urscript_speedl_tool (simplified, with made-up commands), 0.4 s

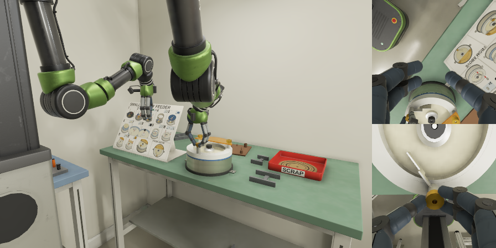R 50 272 913, 3 100 -3, 86 -5 -50, 14, tips 0 -17 145, 12 14 146, -12 14 147. L -172 166 994, 0 100 0, 9 0 100, 30, tips 0 24 146, 12 -24 147, -12 -23 147. Base. Camera 409, 0 20 98, 100 1 0

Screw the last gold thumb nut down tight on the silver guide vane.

right: speedl(in_tool([0.003, 0.000, -0.002, 0.00, -0.06, 1.58]), a=5)
right: rq_move(255)
right: set_thumb([0.000, 0.000, 0.000])
right: set_index([0.000, 0.000, 0.000])
right: set_middle([0.000, 0.000, 0.000])
left: speedl(in_tool([0.000, 0.000, 0.000, 0.00, 0.00, 0.00]), a=5)
left: rq_move(193)
left: set_thumb([0.000, 0.000, 0.000])
left: set_index([0.000, 0.000, 0.000])
left: set_middle([0.000, 0.000, 0.000])
set_base([0.000, 0.000, 0.000])
